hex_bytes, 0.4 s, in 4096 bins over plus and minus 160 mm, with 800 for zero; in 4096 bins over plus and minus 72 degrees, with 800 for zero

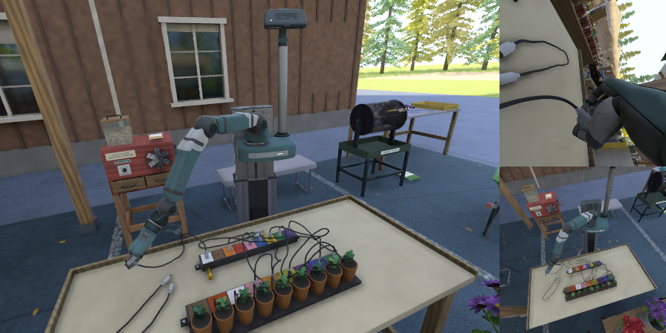R -456 638 692, -49 87 -9, -22 -22 -95, 2, tips 16 35 105, 18 57 108, 6 46 62. Base. Camera 712, -2 37 93, 100 5 0

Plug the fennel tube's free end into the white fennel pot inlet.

8568AB4AA7C69EEA7CFFF8158707C281F79E7B98007FF80E800800800
